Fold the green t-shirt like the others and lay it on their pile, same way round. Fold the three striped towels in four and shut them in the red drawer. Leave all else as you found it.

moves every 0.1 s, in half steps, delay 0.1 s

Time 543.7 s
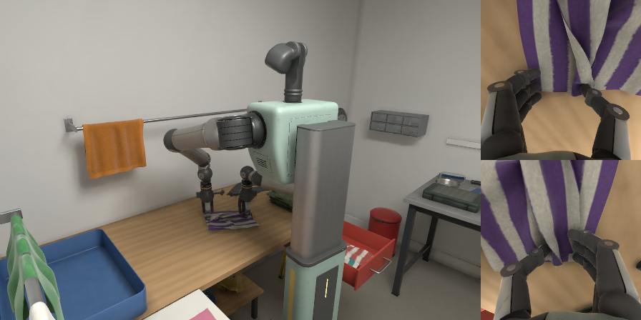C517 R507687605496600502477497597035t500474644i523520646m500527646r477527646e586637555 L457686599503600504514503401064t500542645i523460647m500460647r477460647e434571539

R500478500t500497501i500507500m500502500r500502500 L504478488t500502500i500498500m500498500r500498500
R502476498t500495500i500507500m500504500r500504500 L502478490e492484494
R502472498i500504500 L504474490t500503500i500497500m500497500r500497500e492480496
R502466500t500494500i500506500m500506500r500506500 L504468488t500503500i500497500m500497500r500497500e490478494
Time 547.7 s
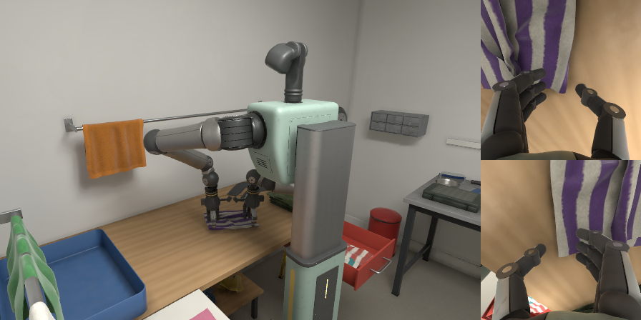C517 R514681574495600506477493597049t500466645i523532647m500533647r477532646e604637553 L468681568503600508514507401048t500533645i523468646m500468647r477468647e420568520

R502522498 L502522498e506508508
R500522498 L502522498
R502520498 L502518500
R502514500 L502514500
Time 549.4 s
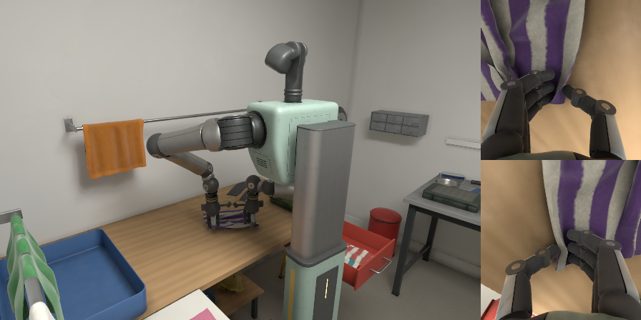C517 R514689575495600506477493597009t500490638i523517644m500517644r477518644e604637552 L468688569503600508514507401009t500510638i523483644m500483644r477482644e422572522

Rt500495504r500499502 Lt500503503i500502501m500502501r500502501
R502500502t500496503i500500501m500500501 L500500502t500505503
Rt500496502m500500501r500500501 L500500504t500506503i500498501m500499501r500499501
R500502502t500498502i500499501m500499501r500500501 Lt500507504i500497502m500497502r500497502
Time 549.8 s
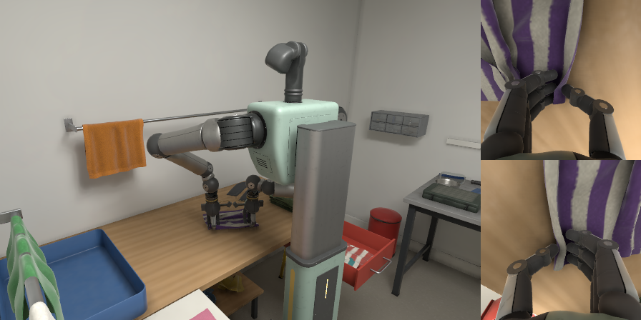C517 R514688576495600506477493597012t500487642i523517645m500517645r477515645e604637552 L467688569503600508514507401007t500511641i523486645m500486645r477486644e422572522

R500502502t500501500i500498500m500498500r500500501 L502500502t500508504i500497502
Rt500503500i500497500m500497500r500499501 L502500502t500505503m500499501
R500502502t500509497i500494499m500495499r500496500 L500500504t500501501r500498501
R500502504t500512495i500493498m500493498r500494499 Lt500494498i500504499m500504499r500502500
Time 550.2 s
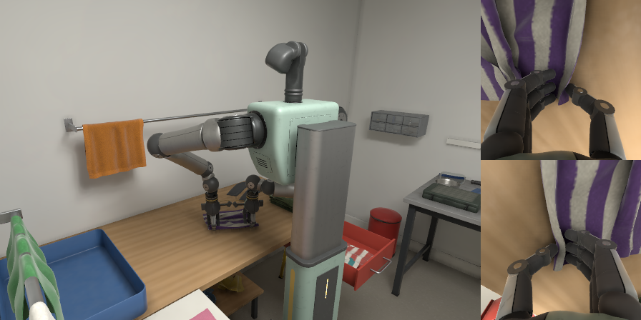C517 R513688576495600506477493597010t500487642i523515645m500515645r477514645e604637552 L467688570503600508514507401015t500516644i523482647m500484646r477485645e422572522

Rt500514493i500491497m500491497r500492498 L502502502t500487495i500508498m500508498r500506499
R502502500t500510496i500494498m500494498 L502502502t500482492i500511496m500510496r500508497
Rt500505499i500497500m500495499r500497500 Lt500486494m500508497r500507498
Rt500502500i500501501m500496500r500500501 Lt500493498i500504499m500505499
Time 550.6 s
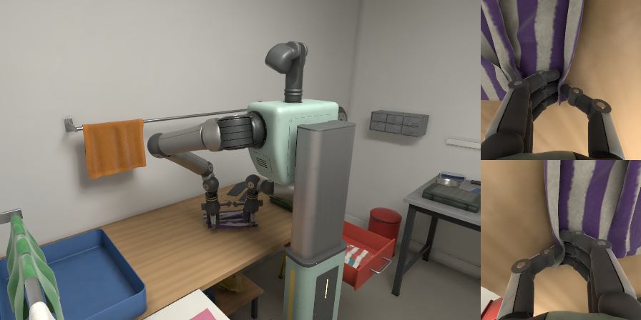C517 R513688577495600506477493597000t500495640i523507643m500512644r477507643e604637552 L467688570503600508514507401000t500507640i523491644m500489645r477490644e423572523

Rt500499501m500497500r500502501 L500500500t500497500i500500501m500504499r500501501
R502502500t500498502i500503502r500502502 Lt500500501i500498502m500504500r500499502
Rt500497503m500499501r500503502 Lt500501501i500497502m500503500
Rt500496503i500503502r500503502 Lt500502501r500498501
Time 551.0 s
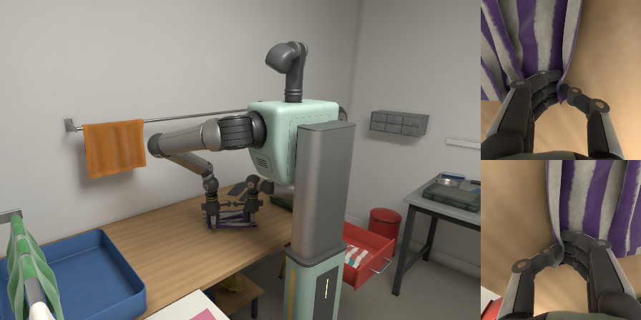C517 R513688577495600506477493597000t500493642i523508645m500511645r477508644e604637552 L467688570503600508513507401001t500507642i523491645m500488646r477492644e423572523

Lt500503502m500502500
Ri500501501 Lm500501500r500497502
Lt500502501
Rt500497501 Lt500502501i500499501
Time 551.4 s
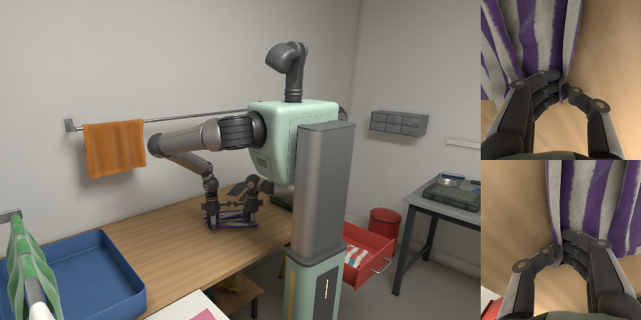C517 R513688577495600506477493597001t500492643i523510646m500510646r477508645e603637552 L467688571503600508514507401002t500510643i523490646m500490646r477492645e423572523

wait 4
Rt500501500i500498500m500498500r500500501 Lt500497499i500502499m500502500r500499501
Rt500510496i500493498m500493498r500496499 Lt500488495i500507497m500507498r500504499
Rt500519490i500488495m500488495r500491496 Lt500479489i500512495m500512496r500509497
Rt500523487i500487494m500486494r500488495 Lt500476485i500513494m500515493r500511495
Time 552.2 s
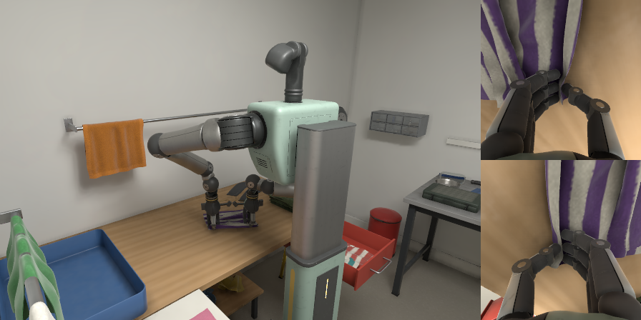C517 R513688577495600506477493597000t500492643i523508646m500510646r477507645e603637552 L467688571503600508514507401001t500509643i523491646m500490646r477492645e423572523

R502500500t500522487i500490495m500485494 L502496500t500477486r500510496
R502488506498500500500 L500486506498500500500t500477486
R502476510496500500500t500520487m500482493 L498474510496500500500i500505498
R502470512494500502500r500498500 L498468514496500500500i500505498m500518493
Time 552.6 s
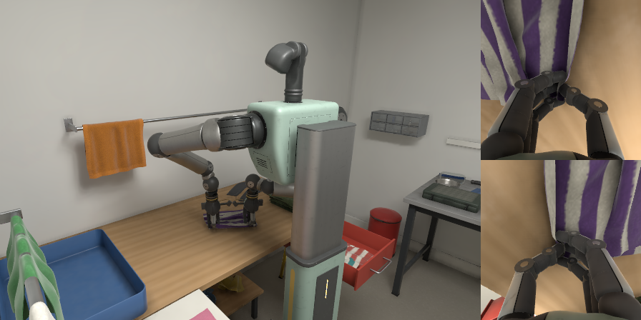C517 R513687578495600506477493597000t500496642i523501643m500513647r477497641e603637552 L467687571503600507514507401000t500505642i523499642m500488646r477503641e423572523

R502466514i500494497m500481492 L498464514m500519493
R502464516500498502500 L498462516500500502500
R500462520502498504500i500493497m500480492 L496462518504500502500e498476506
R500460524504500506500 L496462522508500502500i500506498r500501500e496474502
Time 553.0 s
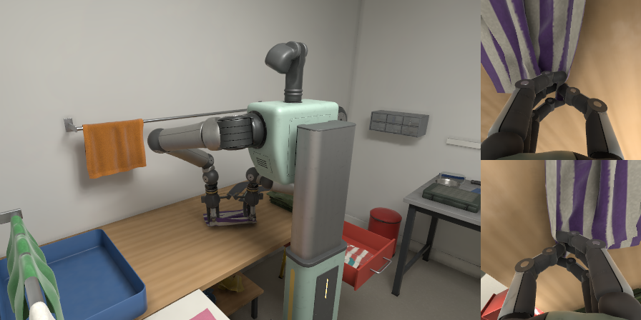C517 R513680581494600503476495597000t500497641i523501643m500513647r477495641e601637549 L467679575503600506514505401000t500504642i523499642m500487647r477504640e423567525

R498458526508500506500 L494458526510500502500
R498458528508500508500t500520488 L494456528510500504500
R498456532508500508500 L494456532510500504500m500520493
R498456534508500508500 L496456532510500504500t500479487
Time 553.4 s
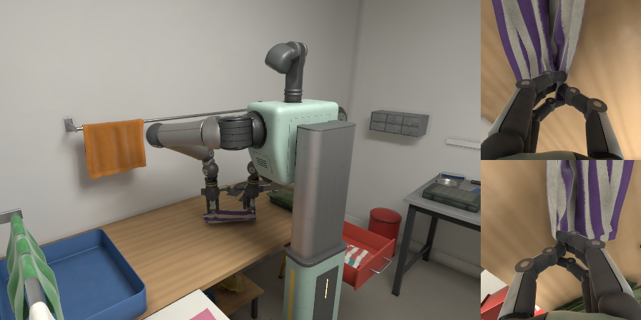C517 R512671587489599508477490597000t500497641i523500643m500513647r477495641e601637552 L466671580501599512514512402000t500504642i523499643m500487647r477504640e421562525

R498456536508500508500r500499500e490500510 L494456532512500502500
R498454536510500508500e490500510 L494454534512500502500i500506497
R496452536510500508500i500492496e490500514 L492454536512500504500m500521492r500501500
R496454534508500508500t500520487m500479491 L494454534512500504500i500507497
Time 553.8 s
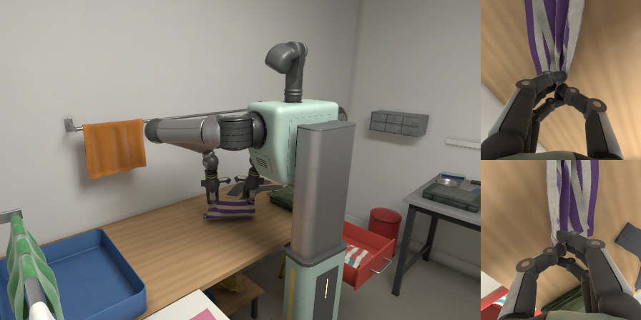C517 R511661595483598514477482596000t500498642i523501643m500513647r477494641e599637554 L465661588500598521513520403000t500503642i523499643m500486648r477505640e421557525

R496456536508500508500 L494454534512500504500m500522491
R498456536510500508500 L494456534510500504500e500474506
R498456534510500508500 L494456534512500504500t500480487
R498456534508500508500 L494458534512500504500
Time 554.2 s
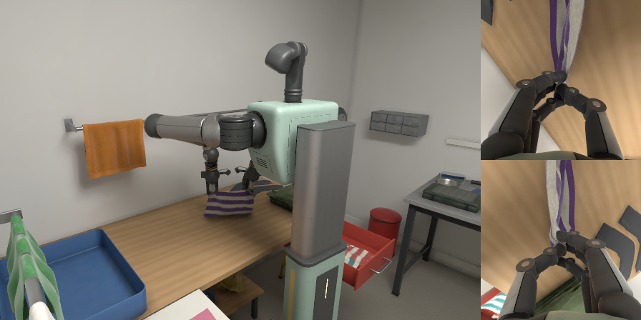C517 R510652603478595521479475594000t500498642i523501643m500513647r477494641e597637558 L464651596498596529513529405000t500503642i523499643m500486648r477505640e421552525

R496458534508500508500 L492460532510500502500
R496460534508500508500 L492460532510500502500
R496462532506500506500 L492462532510500504500
R498464530506500506500 L494464532508500504500
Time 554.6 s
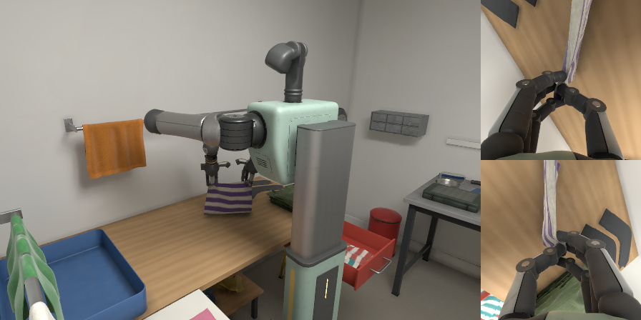C517 R509643611472592526480468593000t500498642i523501643m500514647r477494641e594636561 L463643604496593536512536408000t500503642i523499643m500486648r477505640e421549525

R498466530506500506500 L494468528506500502500
R498470528504500504500 L496472526506500502500
R498472524504500504500 L494474524506500502500e506484510
R498476522504500504500 L494476522504500502500
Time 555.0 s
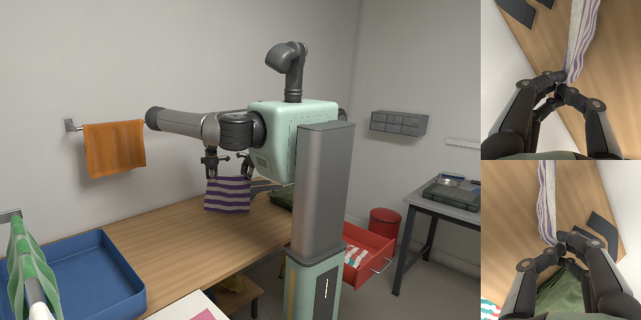C517 R508636617469591530481464591000t500498642i523501643m500514647r477494641e590636563 L462636611495591541512541410000t500503642i523499643m500486648r477505640e422546526

R500480518504500504500 L496480516504500502500
hold
L498496500
hold
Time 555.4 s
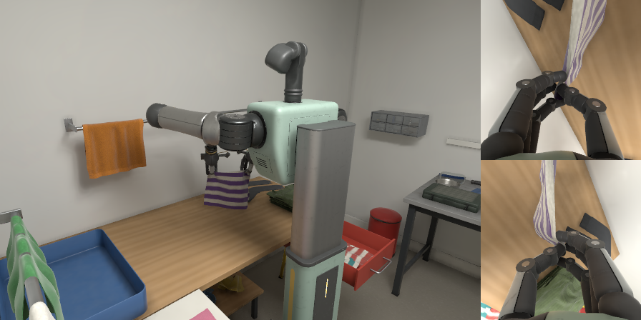C517 R508632621467589532482461590000t500498642i523501644m500514648r477494641e587636565 L462632614495590543512544411000t500503642i523499643m500486648r477505640e422544528

hold
hold
hold
hold
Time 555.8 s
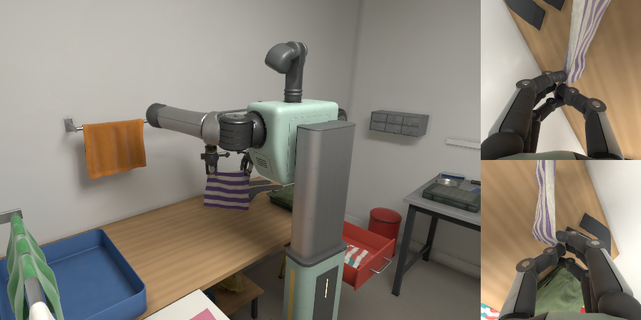C517 R508632621467589532482461590000t500498642i523501644m500514648r477494641e587636565 L462632614495590544512544411000t500503642i523499643m500486648r477505640e422543528

hold
hold
hold
hold
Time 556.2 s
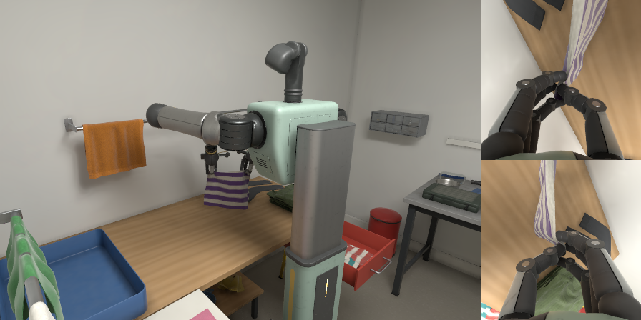C517 R508632621467589532482461590000t500498642i523501644m500514648r477494641e587636565 L462632614495590544512544411000t500503642i523499643m500486648r477505640e422543528

hold
hold
hold
hold
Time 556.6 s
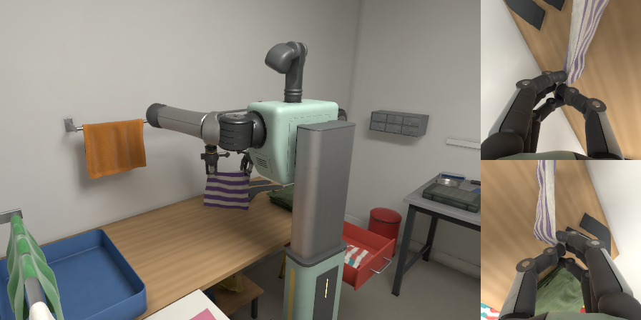C517 R508632621467589532482461590000t500498642i523501644m500514648r477494641e587636565 L462632615495590544512544411000t500503642i523499643m500486648r477505640e422543528

hold
hold
hold
hold
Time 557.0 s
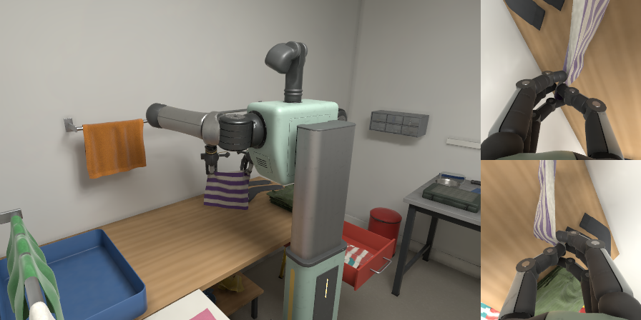C517 R508632621467589532482461590000t500498642i523501644m500514648r477494641e587636565 L462632614495590544512544411000t500503642i523499643m500486648r477505640e422543528

hold
hold
hold
R502510498500500498500 L498510498498500500500
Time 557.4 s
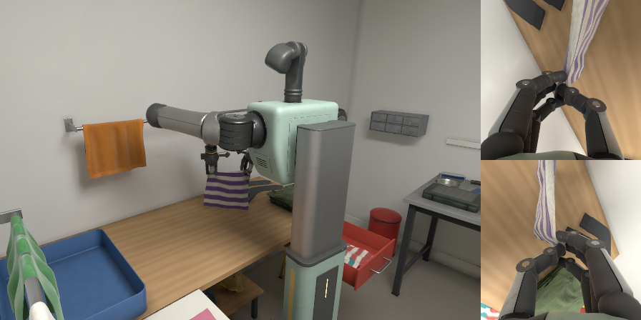C517 R508632621467589532482461590000t500498642i523501644m500514648r477494641e587636565 L462632614495590544512544411000t500503642i523499643m500486648r477505640e422543528

R504520498498500498500 L500522496
R504526496496500498500 L500528494496500500500
R504526492 L500526492496500500500
R504524488498500498500 L500522488496500500500
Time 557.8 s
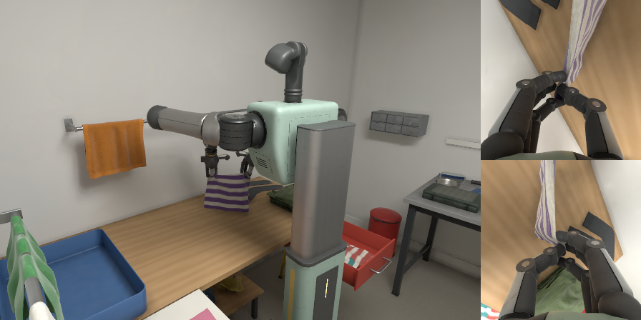C517 R508637620469590530482463591000t500498642i523501644m500514647r477494641e588636563 L462636614495591541512542410000t500503642i523499643m500486648r477505640e423546528

R506520484496500496500 L502520482496500500500
R506516474496500496500 L504518472494500498500
R508514464496500496500 L504516464494500498500
R509514458496500496500 L505514458494500500500
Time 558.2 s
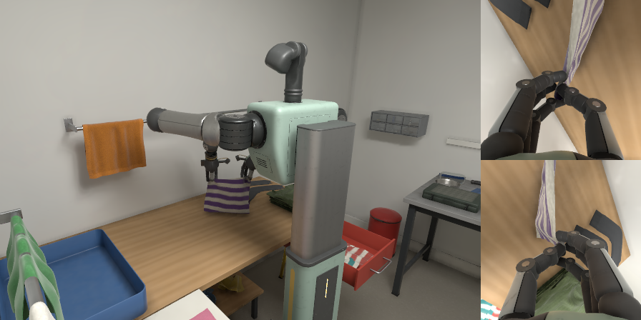C517 R508641616471592528481466592000t500498642i523501644m500514647r477494641e591636562 L462641610496592538512538408000t500503642i523499643m500486648r477505640e422548528

R509514454496500496500 L505516454494500500500e492504488
R509514454496500496500 L505516452494500500500e492500488
R509514454494500496500 L505516454494500498500
R509516454494500496500 L505516454492500498500
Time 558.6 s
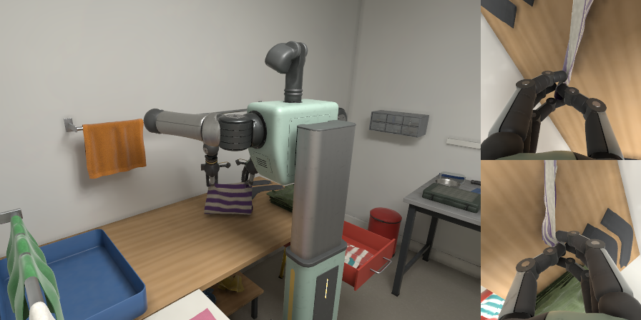C517 R510644607474593525480469593000t500498642i523501644m500514647r477494641e595636561 L464644600497594534512534407000t500503642i523499643m500486648r477505640e421548525

R509520454494500496500 L505518452492500500500
R509524456494500494500 L507524454492500500500
R509526458494498494500 L505528456492500498500
R507530458494498494500 L505532458492500498500
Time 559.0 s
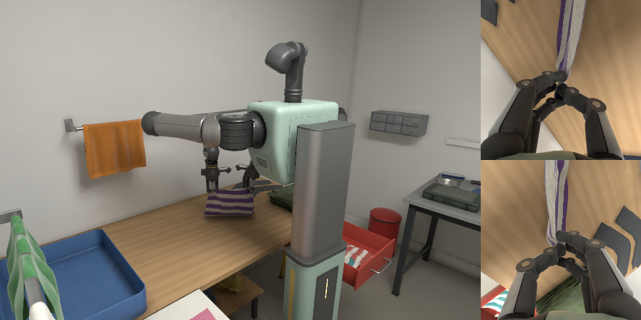C517 R511649597478595521479474594000t500498642i523501643m500514647r477494641e599637559 L465649591498596529512529405000t500503642i523499643m500486648r477505640e419550522

R507534460494500494500 L505534460492500498500
R508538464492500494500 L506536464490500498500
R508538466492500494500 L506538466490500498500e504514504
R508540468494500494500 L504540468490500498500
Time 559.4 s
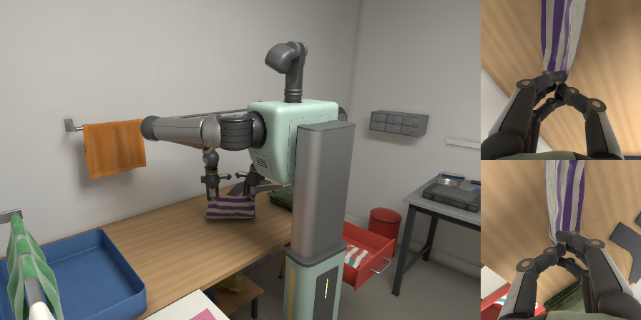C517 R512657589482597516478480595000t500498642i523501643m500514647r477494641e602637557 L466656583499597523513523403000t500503642i523499643m500486648r477505640e418555520

R508542472494500494500 L504540470492500498500
R508542470494500494500 L506542470492500500500
R506540470494500494500 L504540472492500500500
R508540474494500496500 L504540472492500498500
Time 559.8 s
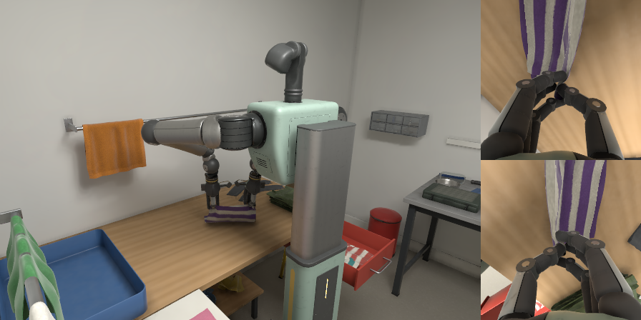C517 R513666583486598512477485596000t500498642i523501643m500514648r477494641e604637554 L467665577500599517513516402000t500503642i523499643m500486648r477505640e419559520

R508538474494500496500 L504540472492500498500
R506536474494500494500 L504536474492500498500
R506536474494500494500 L504534476492500498500
R506534478494500496500 L502534478492500500500e504514506
